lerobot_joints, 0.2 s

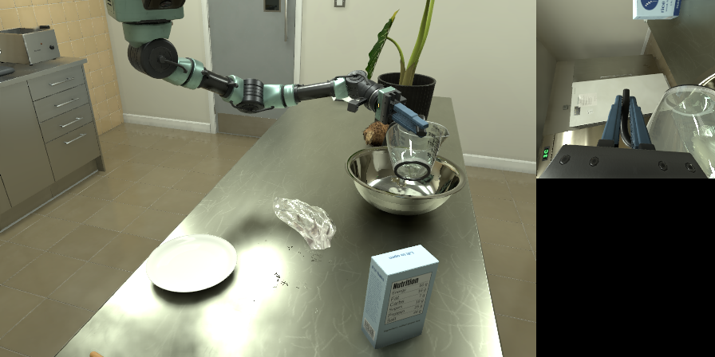R joints -101 59 57 67 -113 -53 -16, 455 504 267, 98 1 -18, -18 16 -97, 12. Torso joints 685. Camera 1085 -195 600, -79 39 -47, 44 90 0
{"j1.pos": -101.0, "j2.pos": 58.9, "j3.pos": 57.4, "j4.pos": 67.2, "j5.pos": -113.5, "j6.pos": -52.7, "j7.pos": -16.1, "grip.pos": 15, "t1.pos": 685.3}

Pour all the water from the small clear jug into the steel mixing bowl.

{"j1.pos": -101.0, "j2.pos": 57.9, "j3.pos": 55.4, "j4.pos": 66.3, "j5.pos": -115.6, "j6.pos": -52.4, "j7.pos": -16.3, "grip.pos": 0, "t1.pos": 684.4}
